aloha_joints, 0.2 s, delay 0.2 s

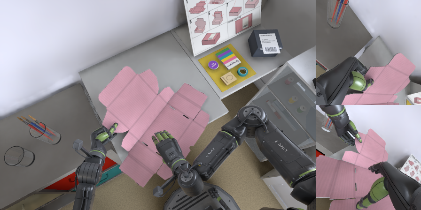R joints 68 11 -93 117 15 -105 97, 425 41 53, 28 -1 -96, 96 0 28, 96, tips 15 -12 123, 21 106 124, 4 106 126, -12 107 122, -28 105 102. L joints 45 49 -52 97 58 -38 116, 602 163 89, 35 -90 -28, -70 -45 56, 0, tips 15 -36 124, 21 -50 125, 4 -51 124, -13 -48 121, -27 -50 109. Torso joints 385. Base. Camera 286 116 903, 34 -17 -92, -49 -87 -2
[0.791, 0.862, -0.901, 1.687, 1.006, -0.671, 2.031, 0.00, 0.015, -0.036, 0.124, 0.021, -0.050, 0.125, 0.004, -0.051, 0.124, -0.013, -0.048, 0.121, -0.027, -0.050, 0.109, 1.183, 0.192, -1.625, 2.042, 0.255, -1.836, 1.691, 1.00, 0.015, -0.012, 0.123, 0.021, 0.106, 0.124, 0.004, 0.106, 0.126, -0.012, 0.107, 0.122, -0.028, 0.105, 0.102, 0.385, 0.000, 0.000, 0.000]

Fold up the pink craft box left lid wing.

[0.863, 0.801, -0.936, 1.554, 1.191, -0.663, 1.806, 0.00, 0.018, -0.063, 0.113, 0.020, -0.036, 0.119, 0.005, -0.046, 0.122, -0.013, -0.047, 0.121, -0.027, -0.050, 0.109, 1.183, 0.192, -1.625, 2.042, 0.255, -1.836, 1.691, 1.00, 0.015, -0.012, 0.123, 0.021, 0.106, 0.124, 0.004, 0.106, 0.125, -0.012, 0.106, 0.122, -0.028, 0.105, 0.102, 0.385, 0.000, 0.000, 0.000]
